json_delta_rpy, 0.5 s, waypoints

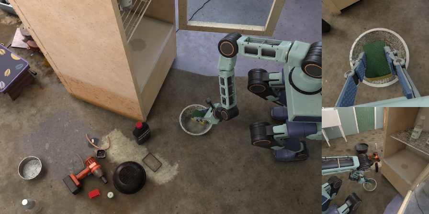R 456 -34 160, 48 -29 -83, -51 -86 0, 44. Camera 515 752 1959, 8 -42 -91, -100 -6 -6

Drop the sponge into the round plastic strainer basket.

{"arm": {"position": {"x": 9.0, "y": -5.8, "z": -45.1}, "rotation": {"roll": 0.8, "pitch": 1.9, "yaw": 0.5}, "grip": 0.31}}
